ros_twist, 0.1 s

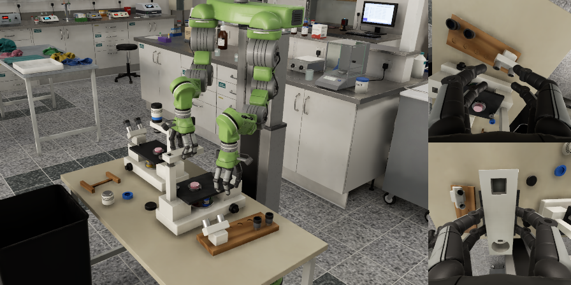R 459 173 313, 0 -1 -100, 1 -100 1, 43, tips 19 -29 146, 18 30 146, -18 30 146, -18 -29 146. L 413 389 244, 0 0 -100, 94 35 0, 45, tips 18 31 147, 18 -30 147, -18 -31 147, -18 31 147. Base. Camera 1279 1379 976, -58 -72 -39, -78 62 2

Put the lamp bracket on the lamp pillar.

right_twist: {linear: {x: -0.002, y: 0.001, z: -0.044}, angular: {x: 0.00, y: 0.00, z: 0.00}}
right_gripper: {position: 0.028}
right_thumb: {thumb_x: 0.000, thumb_y: 0.000, thumb_z: 0.000}
right_index: {index_x: 0.000, index_y: 0.000, index_z: 0.000}
right_middle: {middle_x: 0.000, middle_y: 0.000, middle_z: 0.000}
right_ring: {ring_x: 0.000, ring_y: 0.000, ring_z: 0.000}
left_twist: {linear: {x: 0.000, y: 0.000, z: 0.000}, angular: {x: 0.00, y: 0.00, z: 0.00}}
left_gripper: {position: 0.045}
left_thumb: {thumb_x: 0.000, thumb_y: 0.000, thumb_z: 0.000}
left_index: {index_x: 0.000, index_y: 0.000, index_z: 0.000}
left_middle: {middle_x: 0.000, middle_y: 0.000, middle_z: 0.000}
left_ring: {ring_x: 0.000, ring_y: 0.000, ring_z: 0.000}
cmd_vel: {linear: {x: 0.000, y: 0.000}, angular: {z: 0.00}}
